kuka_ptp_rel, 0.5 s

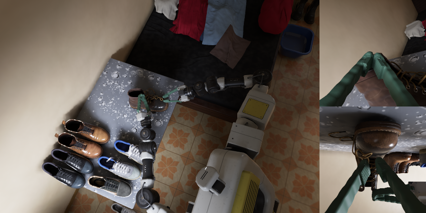R joints 122 99 -99 124 -12 -2 -109, 609 -457 91, 81 39 -45, -50 85 -17, 12. L joints 110 -16 -84 57 9 -12 -159, 738 -380 188, 54 -84 4, -58 -40 -71, 0. Torso joints 208. Camera 352 135 1540, 17 -34 -93, -93 -38 -4

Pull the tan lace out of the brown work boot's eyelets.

R: PTP_REL {A1 1.32, A2 -1.07, A3 5.00, A4 0.15, A5 -5.30, A6 -0.33, A7 3.58}
R: GRIP(14.8)
L: PTP_REL {A1 -0.02, A2 -0.04, A3 0.01, A4 -0.19, A5 -0.02, A6 0.14, A7 0.04}
L: GRIP(0.4)
